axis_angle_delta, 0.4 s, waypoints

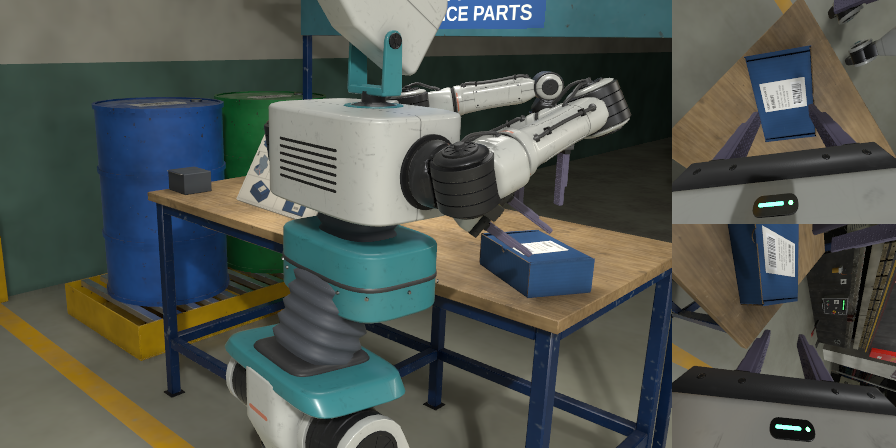R 436 -76 152, 76 -30 -57, 46 -37 81, 50. L 597 45 187, 2 -1 -100, -93 37 -2, 90. Base. Camera -669 -921 542, 56 78 -26, 81 -58 1

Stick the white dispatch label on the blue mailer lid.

right position: -2.2 -2.7 3.9; rotation: -0.32 0.23 -0.92 0.2; gripper: 9.5
left position: 0.0 0.0 0.0
base: 0.0 0.0 0.0
